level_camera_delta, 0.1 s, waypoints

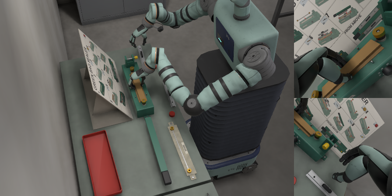R -69 1113 1304, 0 100 0, -96 0 -27, 33, tips 12 17 105, 18 62 105, 3 62 105. L -75 1172 1070, 0 100 0, 96 0 28, 26, tips 12 -20 104, 18 -58 105, 3 -61 105. Base. Camera 1245, -2 76 64, 100 3 0

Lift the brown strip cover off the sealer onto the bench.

R500500500500500500499t500499500i500500500m500500500 L501489500500500500486t501490498i499507499m500504499 B501499500
